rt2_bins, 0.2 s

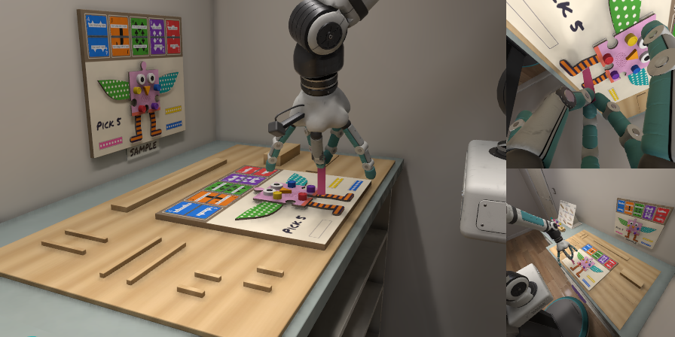R 407 64 126, 6 -41 -91, 14 -90 41, 0, tips 0 -6 146, 89 -29 145, 6 6 147, -6 6 146, -89 -29 145. Base. Camera 174 867 336, 40 -88 -27, -91 -42 0

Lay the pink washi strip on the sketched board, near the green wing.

0 115 155 126 124 126 106 255 128 128 128 128 128 128 128 128 128 128 128 128 128 128 128 128 128 128
